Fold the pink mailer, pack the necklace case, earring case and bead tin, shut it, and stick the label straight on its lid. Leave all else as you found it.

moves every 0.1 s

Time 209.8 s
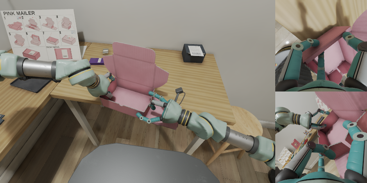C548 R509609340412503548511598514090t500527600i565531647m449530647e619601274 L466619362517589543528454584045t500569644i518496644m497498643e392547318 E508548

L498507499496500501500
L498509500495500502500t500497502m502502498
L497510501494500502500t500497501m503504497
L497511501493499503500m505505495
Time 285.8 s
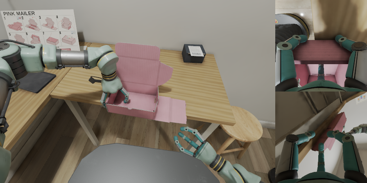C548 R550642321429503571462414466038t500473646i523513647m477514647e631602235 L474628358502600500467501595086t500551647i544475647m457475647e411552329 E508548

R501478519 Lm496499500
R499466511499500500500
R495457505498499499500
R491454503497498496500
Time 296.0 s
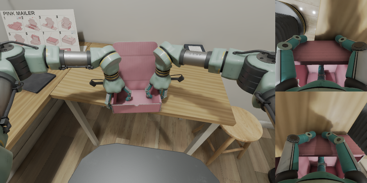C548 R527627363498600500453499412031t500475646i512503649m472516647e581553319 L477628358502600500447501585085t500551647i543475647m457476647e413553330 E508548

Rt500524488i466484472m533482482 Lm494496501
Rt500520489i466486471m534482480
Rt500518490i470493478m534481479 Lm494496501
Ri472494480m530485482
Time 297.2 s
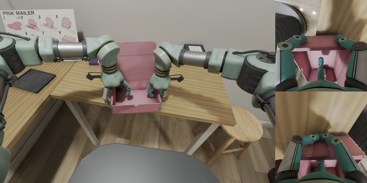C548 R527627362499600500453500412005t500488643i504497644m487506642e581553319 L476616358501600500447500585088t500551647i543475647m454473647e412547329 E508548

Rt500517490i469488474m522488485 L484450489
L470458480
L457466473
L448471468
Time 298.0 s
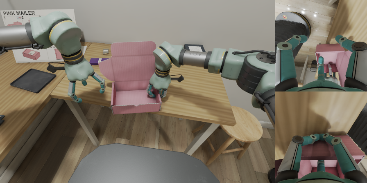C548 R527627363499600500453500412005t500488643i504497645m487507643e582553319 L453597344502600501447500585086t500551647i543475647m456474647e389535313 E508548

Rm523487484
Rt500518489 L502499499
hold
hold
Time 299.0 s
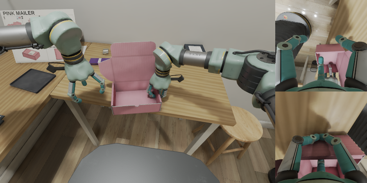C548 R527627362499600500453500412005t500488643i504497645m487507643e581553319 L453597344501600500447501585086t500551647i543475647m456474647e389535313 E508548

B502498500
L501499499 B509491499
B520481498
B530471496
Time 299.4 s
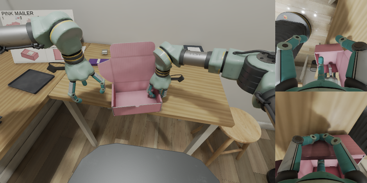C548 R528626363499600501453500412005t500488643i504497645m487507643e585553321 L454597344502600501447501585086t500551647i543475647m456474647e393535316 E508548

Rm523486483 B537463494
B543457493
R501498498500500501500 B546455493
B545455493
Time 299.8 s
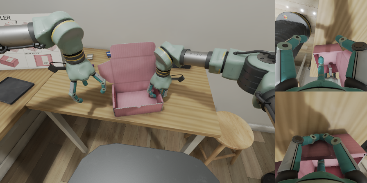C548 R528627363498600500453499412005t500488643i504496645m488507643e585553321 L454597344501600500447501585086t500551647i543475647m456474647e393535316 E508548

B542458493
B537463494
B530471496
B520480497
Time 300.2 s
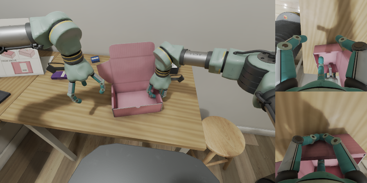C548 R526627362498600500453499412005t500488643i504496645m488507643e581553318 L453597343501600500447501585086t500551647i543475647m456474647e388535312 E508548

B510490498
hold
hold
hold
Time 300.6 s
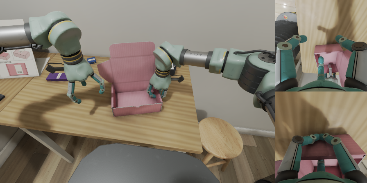C548 R527627362498600500453500412005t500488643i504496645m488507643e582553319 L453597343501600500447500585086t500551647i543475647m456474647e389535312 E508548

hold
hold
hold
hold
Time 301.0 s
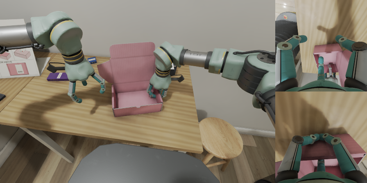C548 R527627362498600500453499412005t500488643i504496645m488507643e582553318 L453597344501600500447501585086t500551647i543475647m456474647e389535313 E508548

hold
hold
hold
hold
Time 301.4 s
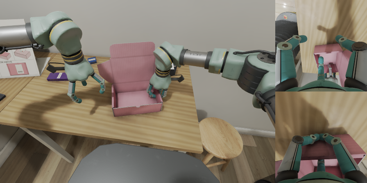C548 R527627362498600500453499412005t500488643i504496645m488507643e582553319 L453597344501600500447501585086t500551647i543475647m456474647e389535313 E508548

R500499496500503500500
R498498493500506500500
R496498491500508500500
R496498491500509501500
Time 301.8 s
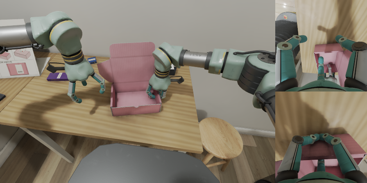C548 R526627361499600500447500415005t500488643i504496645m488507643e582553319 L453597344501600500447501585086t500551647i543475647m456474647e389535313 E508548

R496499491500509501500
R497499491500509500500
R496499491500508500500
R497498492500508500500
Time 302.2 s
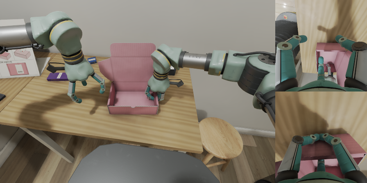C548 R524627358498600500439499421005t500488643i504496645m488507643e582554318 L453597344501600500447501585086t500551647i543475647m456474647e389535313 E508548

R497498493500507501500
R498498495500505500500
hold
R500499498500501500500
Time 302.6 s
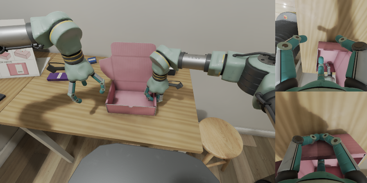C548 R524627357499600500435499424005t500488643i504496645m488507643e582554318 L453597344501600500447501585086t500551647i543475647m456474647e389535313 E508548

hold
hold
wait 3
R502498499
hold
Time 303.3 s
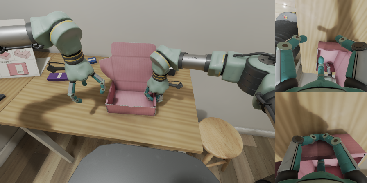C548 R524627357498600500434499425005t500488643i504496645m488507643e583554318 L453597344501600500447501585086t500551647i543475647m456474647e389535313 E508548

hold
hold
R501499499t500514492i474489480m518489488
Rt500505498i490496495m506496497
Rt500499500i501500500m499500500
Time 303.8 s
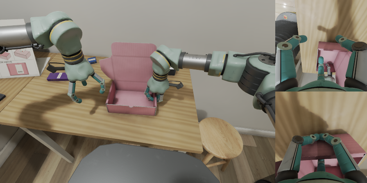C548 R524627357498600500434499425005t500488643i504496645m488507643e583554318 L453597344501600500447501585086t500551647i543475647m456474647e389535313 E508548

Rt500498500i501501500m498501500
Rt500498499i502502499m498501499
Rt500497499i503502499m497501499
Rt500492501i514512500m491505501
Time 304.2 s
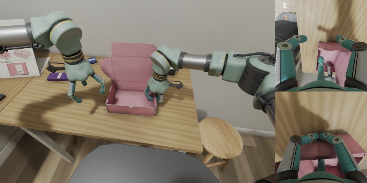C548 R524627357498600500434499425011t500484644i507497645m485509644e583554318 L453597344501600500447501585086t500551647i543475647m456474647e389535313 E508548

Rt500493502i518516500m490505502
Rt500495502i513512501m494503502
Ri506506502m500500502
Rt500498501i501502501
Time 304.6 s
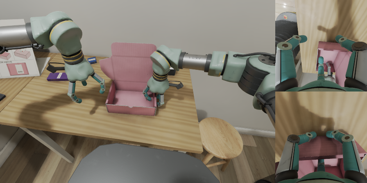C548 R524627357498600500434499425035t500476646i522512646m476513646e583554318 L453597344501600500447501585086t500551647i543475647m456474647e389535313 E508548

hold
Ri499500500
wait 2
R501479499
R501460499
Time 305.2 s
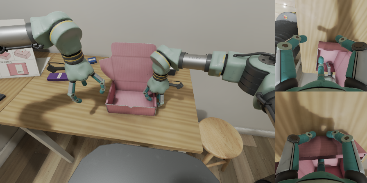C548 R524626357498600500434499425034t500475646i522512647m478513647e583553318 L453597344501600500447501585086t500551647i543475647m456474647e389535313 E508548

R501446499
R501450498
R501466498
R500482499
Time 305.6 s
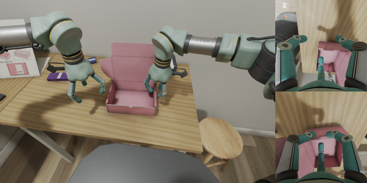C548 R524611357498600501434499425034t500475646i522512647m478513647e584543318 L453597344501600500447501585086t500551647i543475647m456474647e389535313 E508548

hold
hold
hold
R495499500500494499500t500504500i496498500m504498500
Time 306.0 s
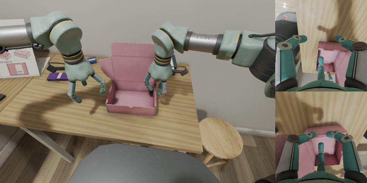C548 R524608357498600500434499425034t500475646i522512647m478513647e584542318 L453597344501600500447501585086t500551647i543475647m456474647e389535313 E508548

R490499502500489498500
R489499502500489498500t500504500i496498500m504498500
Rt500504500i495498500m504497500
Rt500504500i496498500m504497500
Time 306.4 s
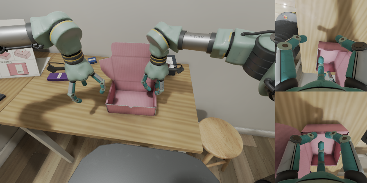C548 R521608358500600500443500418024t500480646i517510647m482510647e579541319 L453597344501600500447501585086t500551647i543475647m456474647e389535313 E508548

R501499499500499500500t500504500i496497500m504497500
Rt500504500i496497500m505498500
Rt500504500i495497500m505498500
Rt500504500i495497500m505498500
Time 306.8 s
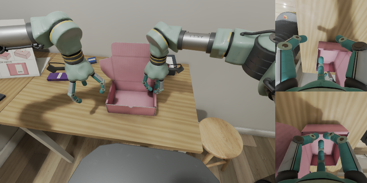C548 R521609358500600500443500418012t500485646i512507647m488507647e579541319 L453597344501600500447501585086t500551647i543475647m456474647e389535313 E508548

Rt500504500i495497500m505497500
R501503499t500504501i495497500m505497500
R501508498t500504500i495497499m505497499
R501511498t500505500i496498500m505497500
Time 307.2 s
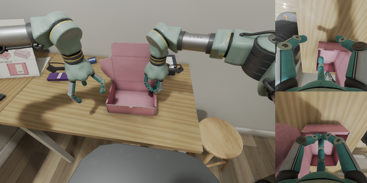C548 R521609358500600500444500417002t500490647i507504647m492504647e579542319 L453597344501600500447501585086t500551647i543475647m456474647e389535313 E508548

R501511498i498499499m502499499
R501513499t500508496i489494494m511494493
R501516499t500518489i477487483m524487482
R501516498t500526482i468481471m532481471
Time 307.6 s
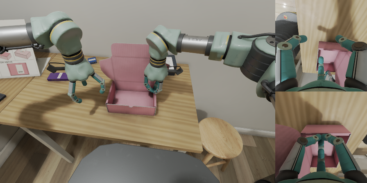C548 R521611359500600501443501418000t500493646i505503646m494503647e579543320 L453597344501600500447500585086t500551647i543475647m456474647e389535314 E508548

Rm532482471
hold
hold
hold
R501495497t500518488i475485479m526485478
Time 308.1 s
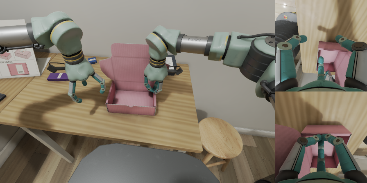C548 R521611359501600501443502418000t500494645i505503645m495503646e579543320 L453597344501600500447500585086t500551647i543475647m456474647e389535314 E508548

R501475497t500491500i501500497m500500496
R500455497t500463503i535520503m466520502
R500441498t500451502i542525503m459525502
R501438496i537522502m464522502
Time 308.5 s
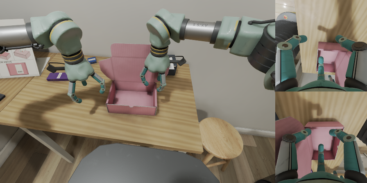C548 R521597358501600500443500418071t500453649i536521649m464521649e579535318 L453597344501600500447501585086t500551647i543475647m456474647e389535313 E508548

R501439497t500479498i522513498m478513498
R501440499
R500442500500500500500
R501442500
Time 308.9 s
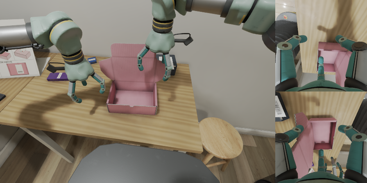C548 R521577358500600500444500417102t500440647i551529647m449529647e577522316 L453597344501600500447501585086t500551647i543475647m456474647e389535313 E508548

R501442499
R503442498
R508444497
R526451495500501500500
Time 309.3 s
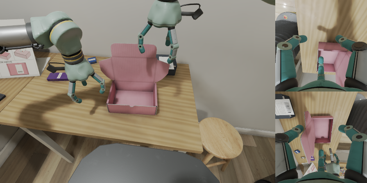C548 R522558358500600500444500417103t500440647i551530647m449530647e574509311 L453597344501600500447501585086t500551647i543475647m456474647e389535313 E508548

R547461493500503500500
R566475491500504500500
R577488490500504500500
R581496489500504500500
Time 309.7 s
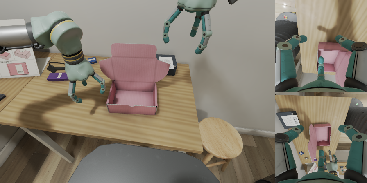C548 R544549355500600500440500420103t500440647i551530647m449530647e587503304 L453597344501600500447501585086t500551647i543475647m456474647e389535313 E508548

R579499489500504500500
R570499490500504500500
R557499491500503500500
R536499494
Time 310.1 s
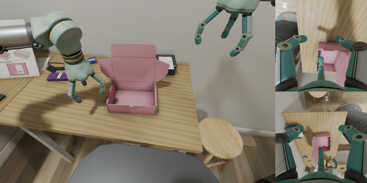C548 R565549353500600501437500422103t500440647i551530647m449530647e604504295 L453597344501600500447501585086t500551647i543475647m456474647e389535313 E508548

R517499497500501499500
hold
R500499499
hold
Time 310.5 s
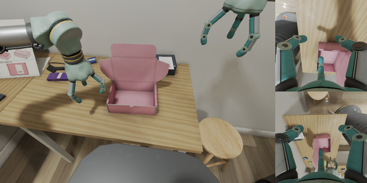C548 R569549352500600500436501423103t500440647i551530647m449530647e606504293 L453597344501600500447501585086t500551647i543475647m456474647e389535313 E508548

hold
B502505506
B506513515
B511522527
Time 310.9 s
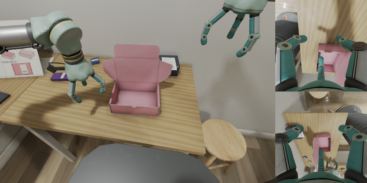C548 R569550353500600501436501423103t500440647i551530647m449530647e604504294 L453596344501600500447500585086t500551647i543475647m456474647e387535314 E508548

B514531538
B518541548
B521549557
B523555564
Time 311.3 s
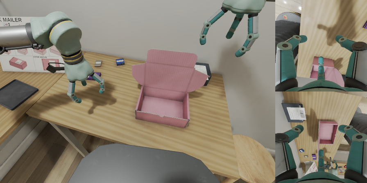C548 R569550353500600500436500423103t500440647i551530647m449530647e609504289 L452597344501600500447501585086t500551647i543475647m456474647e392535314 E508548

B524560571
B525563575
B526566578
B527567578
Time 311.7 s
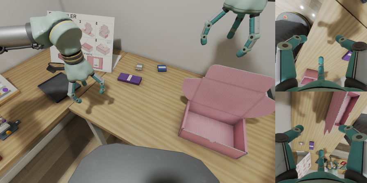C548 R569550352500600500436500423103t500440647i551530647m449530647e606504293 L453597343501600500447500585086t500551647i543475647m456474647e388535313 E508548

B527566578
B525564576
B524560571
B523555565
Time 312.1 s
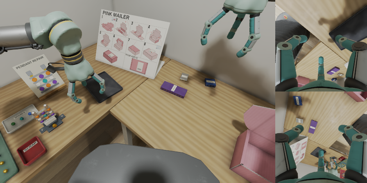C548 R569550352501600500436501423103t500440647i551530647m449530647e607504292 L453597343501600500447501585086t500551647i543475647m456474647e389535312 E508548

B521549558
B517542549
B514533539
B511523529
